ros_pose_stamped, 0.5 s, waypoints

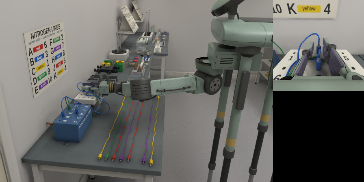R 898 -124 892, 100 1 -5, 1 -100 0, 26. Base. Camera 417 1201 1443, 12 -92 -38, -99 -14 1
pose: {position: {x: 0.8976, y: -0.1239, z: 0.8917}, orientation: {x: -0.726, y: -0.002, z: -0.688, w: 0.002}}
gripper: {position: 0.0262}
base: {forward: 0.0000, left: 0.0000, turn_left: 0.000}

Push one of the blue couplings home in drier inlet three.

pose: {position: {x: 0.8871, y: -0.1242, z: 0.9426}, orientation: {x: -0.725, y: -0.002, z: -0.688, w: 0.003}}
gripper: {position: 0.0263}
base: {forward: 0.0000, left: 0.0001, turn_left: 0.000}
